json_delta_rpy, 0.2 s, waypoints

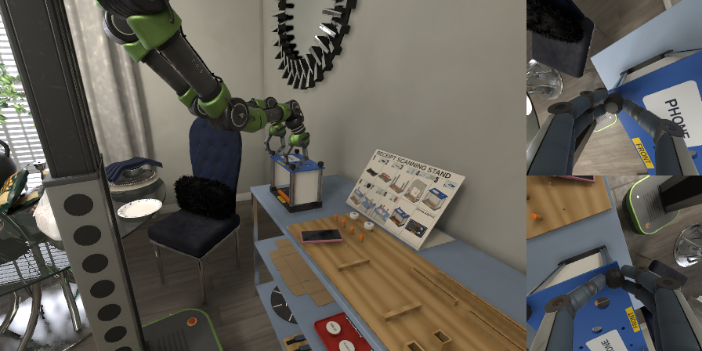R 653 3 234, -18 8 -98, -90 39 20, 19, tips 0 -19 145, 12 17 147, -12 17 146. L 695 249 234, -14 14 -98, 72 -66 -20, 19, tips 0 19 145, 12 -17 146, -12 -17 147. Base. Camera 21 -887 582, 45 83 -34, 88 -48 -2

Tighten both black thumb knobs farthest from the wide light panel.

{"right": {"position": {"x": -0.3, "y": -1.5, "z": -0.1}, "rotation": {"roll": -0.5, "pitch": -0.2, "yaw": -36.6}, "grip": 0.03, "thumb": {"thumb_x": 0.0, "thumb_y": 6.5, "thumb_z": -2.5}, "index": {"index_x": 0.0, "index_y": -5.0, "index_z": -1.8}, "middle": {"middle_x": 0.0, "middle_y": -4.6, "middle_z": -1.3}}, "left": {"position": {"x": -0.5, "y": -1.2, "z": -0.2}, "rotation": {"roll": -0.3, "pitch": -0.1, "yaw": -36.6}, "grip": 0.03, "thumb": {"thumb_x": 0.0, "thumb_y": -8.5, "thumb_z": -2.5}, "index": {"index_x": 0.0, "index_y": 4.6, "index_z": -1.7}, "middle": {"middle_x": 0.0, "middle_y": 5.5, "middle_z": -2.0}}, "base": {"forward": 0.1, "left": 0.0, "turn_left": 0.0}}
